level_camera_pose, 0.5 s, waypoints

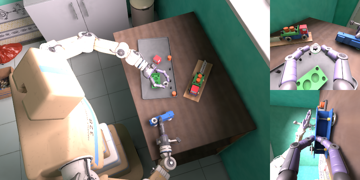R 61 1205 395, -11 1 99, 2 100 0, 0, tips 0 -6 145, 0 7 146. L 96 1169 601, 77 40 -50, -55 0 -84, 31, tips 0 25 146, 0 -23 147. Base. Camera 1257, -6 90 43, 100 6 0
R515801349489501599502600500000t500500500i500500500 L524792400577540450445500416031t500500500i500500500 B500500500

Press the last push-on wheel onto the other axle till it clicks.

Rt500520489i500468479 L526793370551540424417500445016t500497499i500504499
